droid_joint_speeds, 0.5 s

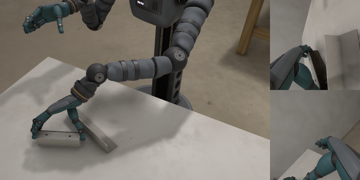R joints 12 23 -7 144 -2 -72 100, 480 -171 209, 80 54 -26, 58 -81 13, 96, tips 15 -12 123, 21 106 124, 4 106 125, -13 107 122, -28 104 102. L joints 64 16 -56 59 37 -48 -32, 679 88 29, 54 35 -77, -54 84 0, 96, tips 13 21 117, 21 -119 115, 3 -119 118, -12 -113 118, -29 -110 98. Torso joints 544. Camera 963 583 724, -58 -44 -69, -61 79 1

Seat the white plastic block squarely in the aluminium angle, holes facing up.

[0.00, 0.00, 0.00, 0.01, 0.00, 0.00, 0.00, 0.00, 0.000, 0.000, 0.000, 0.000, 0.000, 0.000, 0.000, 0.000, 0.000, 0.000, 0.000, 0.000, 0.000, 0.000, 0.000, 0.09, 0.13, 0.05, 0.13, 0.38, -0.08, -0.39, 0.00, -0.002, 0.003, 0.002, 0.000, 0.003, 0.001, 0.000, 0.000, 0.000, 0.000, 0.000, 0.000, 0.000, 0.000, 0.000, 0.000]
